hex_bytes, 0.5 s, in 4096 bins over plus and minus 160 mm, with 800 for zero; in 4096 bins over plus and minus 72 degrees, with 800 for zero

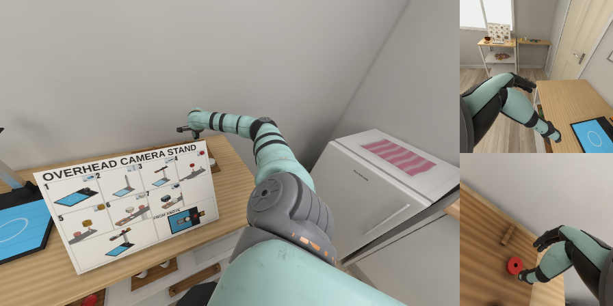R -140 479 668, 0 100 0, -17 0 99, 50, tips 13 8 105, 17 71 105, 3 70 106. L -492 115 -151, -35 65 67, 82 -13 56, 81, tips 13 10 103, 18 -89 104, 3 -89 105. Base. Head -60 37. Camera 566, 5 64 77, 100 -8 0

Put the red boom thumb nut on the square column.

7F27FF8C98018058025FF8008008008008008008008008007FF7FC7FF800800800000800800800800800800800800800800800800800800
